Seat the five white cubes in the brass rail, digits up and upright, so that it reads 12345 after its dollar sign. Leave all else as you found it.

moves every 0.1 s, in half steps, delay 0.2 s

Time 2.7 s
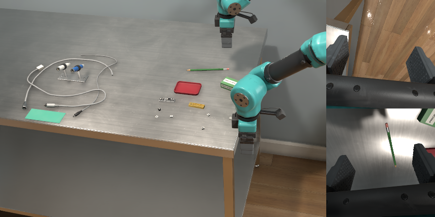C540 R536799703500600501485501401094 L539804562501600500484500401094

hold
L498500504
L495500511502498498500
L487498530504490496500
L476496553503484494500
L467496574505478489500
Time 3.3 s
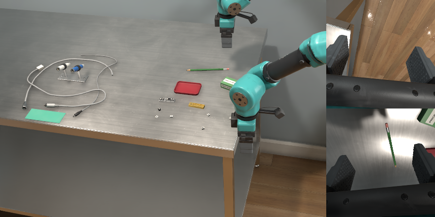C540 R536799703500600501485501401094 L538804564502600501486501401094

L459494592507474487500
L455494600508472485500
L456494604508470485500
L456496602506470485500
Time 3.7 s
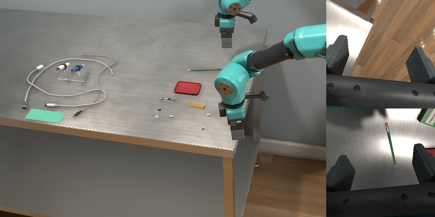C540 R536799703500600501485501401094 L530803581509599505503505400094

L456496602504472483500
L454498602504472483500
L454498604504472483500
L456500602504472483500
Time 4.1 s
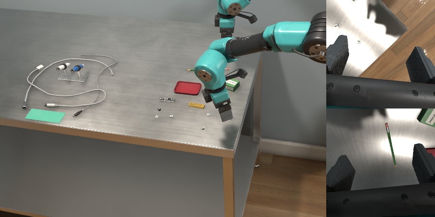C540 R536799703500600501485501401094 L521802604520597512527507404094

L454500604504472481500
L459502592502474484500
L465502579500478486500
L476500555501486490500
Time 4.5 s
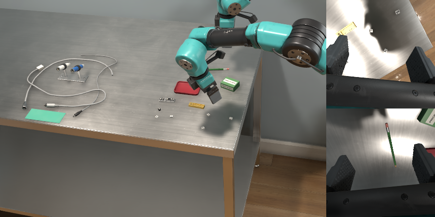C540 R536799703500600501485501401094 L511802627529594519547503412094

L485502530501492494500
L493502511
hold
L500500500
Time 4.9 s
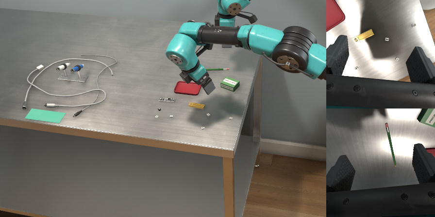C540 R536799703500600501485501401094 L507802637533592522556500417094

hold
L500500500500500500460
L502502498502502502460
L504504498502508504460
L509506495507526507460
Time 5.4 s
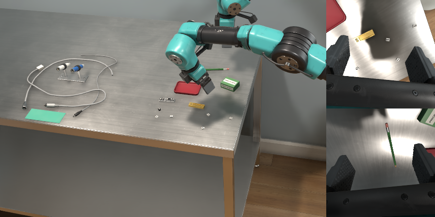C540 R536799703500600501485501401094 L507802637533592522555500417087

L515510494514546514460
L523514491521566522460
L531520488525582527463
L533522486526588529500
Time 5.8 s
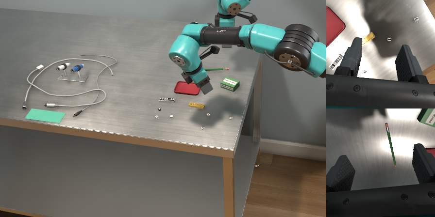C540 R536799703500600501485501401094 L509804636531592522532511406051

L533526486524592529500
L533532488522592530500
L533534488521592528500
L533532488519594528500
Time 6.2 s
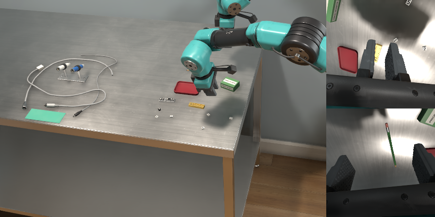C540 R536799703500600501485501401094 L516810633526594521462529412019

L533530488519596528500
L533526486517594526500
L533528486515594526500
L533532488513592527500
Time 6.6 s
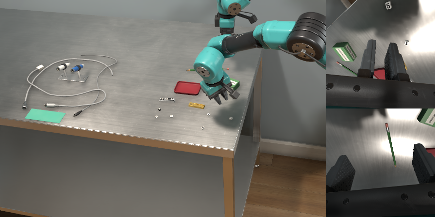C540 R536799703500600501485501401094 L524817630520596519410526465019

L531536486511590525500
L527536489509580521500
L521534491508562517500
L513526494505538511500
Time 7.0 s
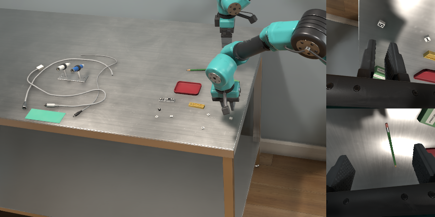C540 R536799703500600501485501401094 L531824627514597517406508534019

L506518497502518504500
L502510500
hold
hold
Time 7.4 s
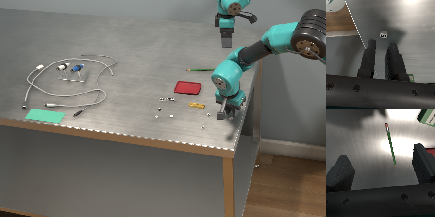C540 R536799703500600501485501401094 L533829626513598517417501556019

L500502500
L498508500
L498514502498498502500
L500514502
L500512502
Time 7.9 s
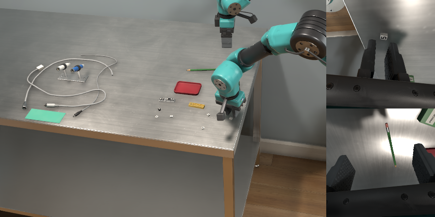C540 R536799703500600501485501401094 L533830626513598517417501556019

hold
L500502500
L500500500500500500497
hold
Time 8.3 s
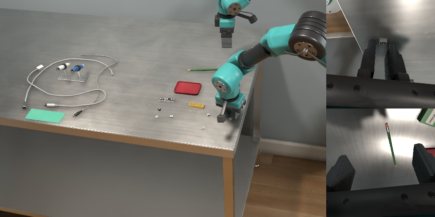C540 R536799703500600501485501401094 L533833627512598517417500555019

L500500500500500500497
hold
L500500500500500500497
hold
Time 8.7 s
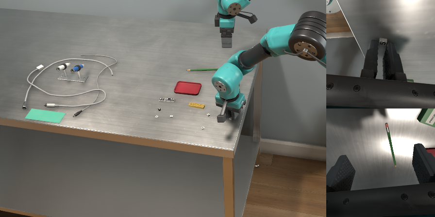C540 R536799703500600501485501401094 L533833627512598517417500555013

L500500500500500500497
hold
hold
hold
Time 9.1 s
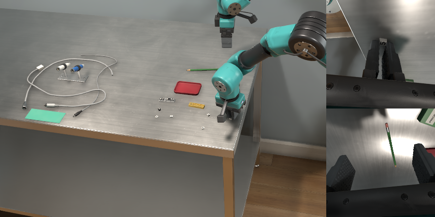C540 R536799703500600501485501401094 L533833627512598517417500555009

L500492500
L498482500500498500500
L493474505500488500500
L483472510498474498500
L468476518496448498500
L454482524494426499500
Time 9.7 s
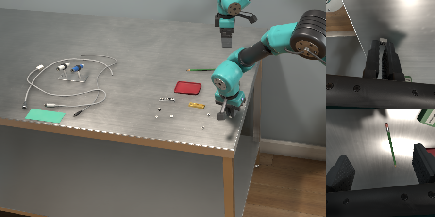C540 R536799703500600501485501401094 L532829627511598517415500552009

L447490528496414496500
L443496531498410498500
L443500531502408498500
L445502531504408498500
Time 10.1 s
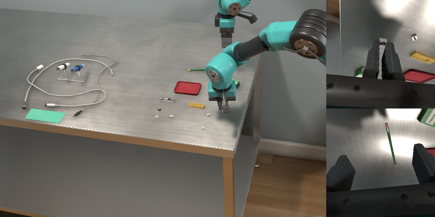C540 R536799703500600501485501401094 L523825632504598517400503504009

L443504531506408499500
L443506533508406499500
L449510528510416499500
L460512521508436499500
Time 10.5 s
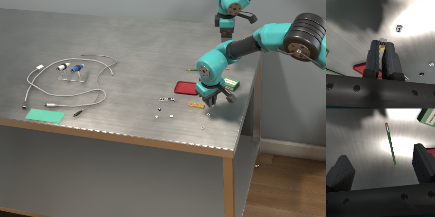C540 R536799703500600501485501401094 L511825639493598517421505439009

L473510513506458499500
L489508507504480500500
L496506502
hold
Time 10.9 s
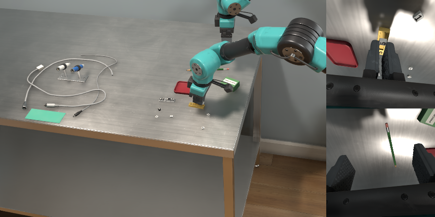C540 R536799703500600501485501401094 L502828644485597517460510409009

hold
hold
L500504500498500502500
L500510498496498502500
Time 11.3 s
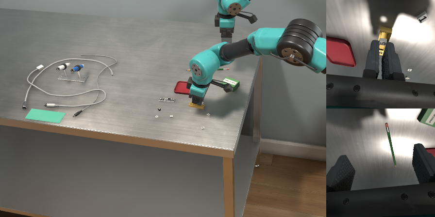C540 R536799703500600501485501401094 L501829644485597517463511408009

L500510500
L500506500498500500500
L500504500
L500504500
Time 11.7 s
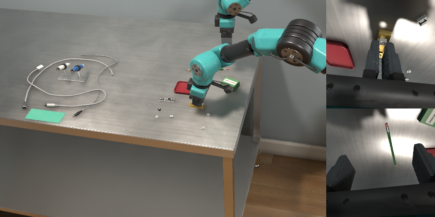C540 R536799703500600501485501401094 L501830644484597515463509407009

L500502498
L502502496498500500500
L504502498489500505500
L504504500481500508500
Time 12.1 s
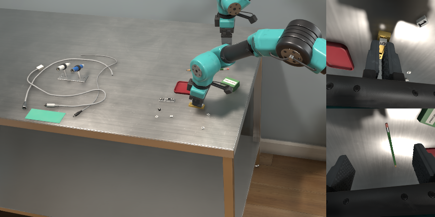C540 R536799703500600501485501401094 L501831644484598515463508407009

L504502502487500506500
hold
hold
hold
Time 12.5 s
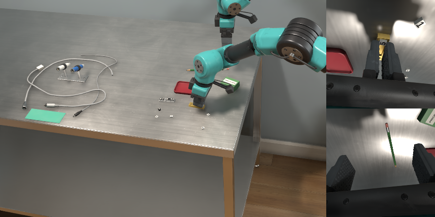C540 R536799703500600501485501401094 L502831643480598506463498407009

L500500500500500500509
hold
hold
hold
hold
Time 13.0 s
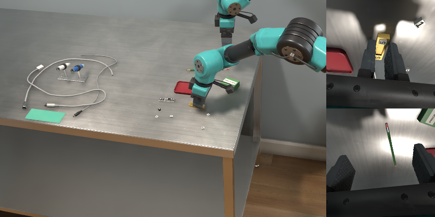C540 R536799703500600501485501401094 L502831643480598506463498407018

hold
L500496500
L500488498500498500500
L496480497500490498500
L489476493502478496500
L476478487504456496500
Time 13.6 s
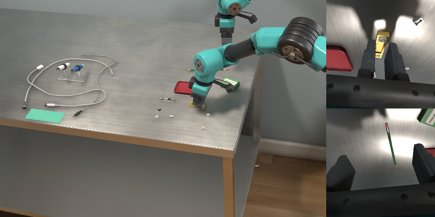C540 R536799703500600501485501401094 L502829643480598505464498407018

L467484480505436493500
L463494476505424493500
L459498475505418493500
L457500475504414496500
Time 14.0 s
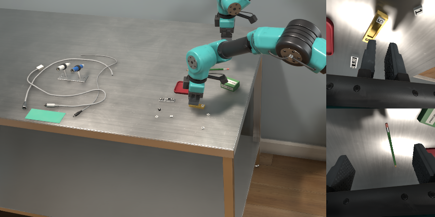C540 R536799703500600501485501401094 L496825640483598501502501400018

L457502475502414496500
L457502475502414498500
L457502473500414500500
L459508475498416502500
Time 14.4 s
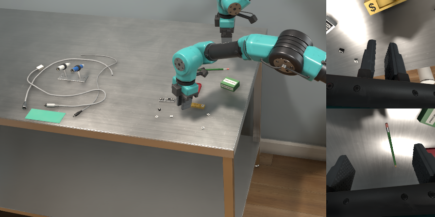C540 R536799703500600501485501401094 L487825634488599493562502422018

L461514476498420504500
L468518482498434504500
L478518486498454502500
L487516491498474502500
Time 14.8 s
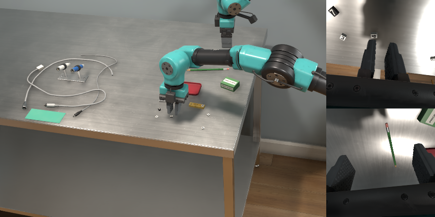C540 R536799703500600501485501401094 L478827629493599487596503472018

L494510497498488502500
hold
hold
hold
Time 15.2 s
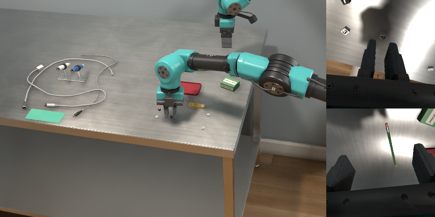C540 R536799703500600501485501401094 L476830628494599484599504490018

L500508500500502500500
L500514500500504500500
L498514500
L498508500
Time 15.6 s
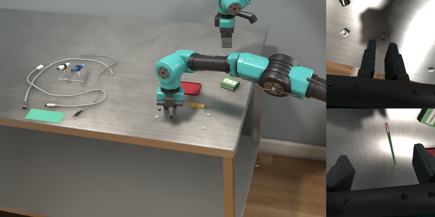C540 R536799703500600501485501401094 L476831628494599484599504489018

L500506500
hold
hold
L500498500500500500497
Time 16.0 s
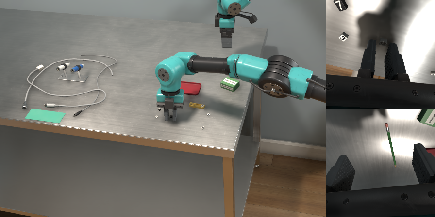C540 R536799703500600501485501401094 L476833628494599484599504488018

hold
L500500500500500500497
hold
L500500500500500500497
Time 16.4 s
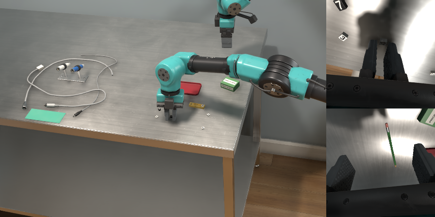C540 R536799703500600501485501401094 L476833628494599484599504488012

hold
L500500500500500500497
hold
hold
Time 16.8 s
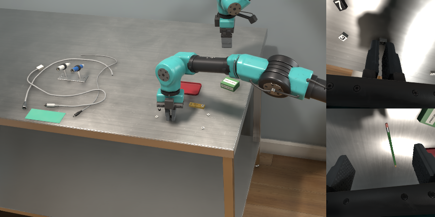C540 R536799703500600501485501401094 L476833628494599484599504488010

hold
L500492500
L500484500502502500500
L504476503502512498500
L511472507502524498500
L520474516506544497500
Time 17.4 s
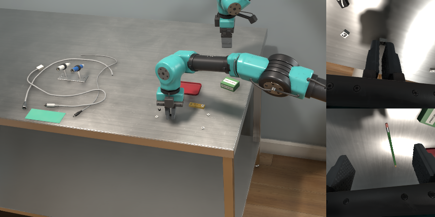C540 R536799703500600501485501401094 L476831628494599485599504486009

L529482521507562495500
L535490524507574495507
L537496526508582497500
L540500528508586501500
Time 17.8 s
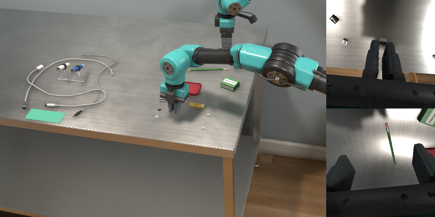C540 R536799703500600501485501401094 L481826631492599492587503450010

L540500528508584503507
L540498528507586505500
L538500528507586507500
L538504528505584509500
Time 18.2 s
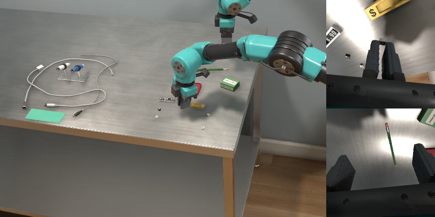C540 R536799703500600501485501401094 L489826637490599504539508408010

L535508524505578511500
L529510521505564509500
L520512514503546508500
L511510509501526506500
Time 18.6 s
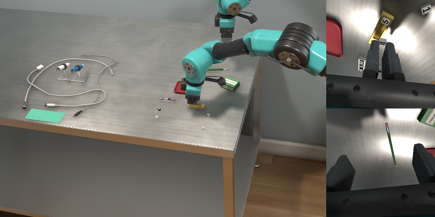C540 R536799703500600501485501401094 L497827643488598515479512403010

L504506503500510502500
hold
hold
hold
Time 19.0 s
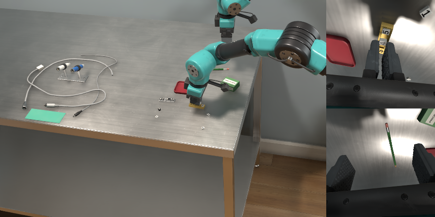C540 R536799703500600501485501401094 L500829645488598518462513408010

L502506500498500498500
L504512500
L502510500
L500504498
L500502498
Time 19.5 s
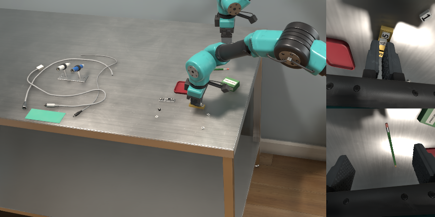C540 R536799703500600501485501401094 L500830645489598517462512408010

L500502496496502500500
L502504498484502504500
L504506502475500509500
L502504502481500508500
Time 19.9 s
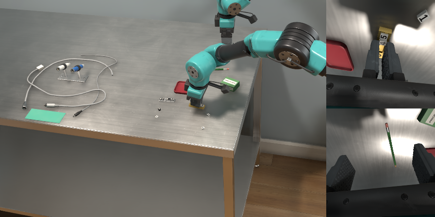C540 R536799703500600501485501401094 L500831644489598515462509408010

hold
L500500500
hold
L500500500500500500510
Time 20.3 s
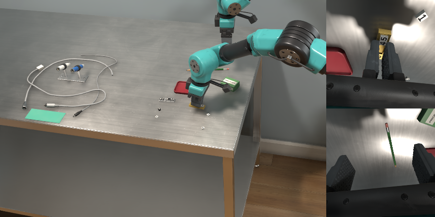C540 R536799703500600501485501401094 L500831644484599504461498408010

L500500500500500500509
hold
hold
hold
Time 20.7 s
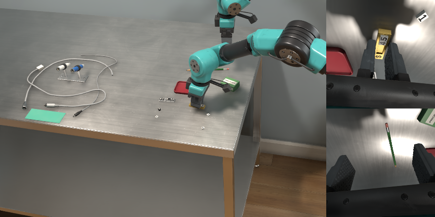C540 R536799703500600501485501401094 L500831644484599504461498408019

hold
L500494500
L498488498
L487480495502504502500
L471474493504508503500
L446476488505516507500
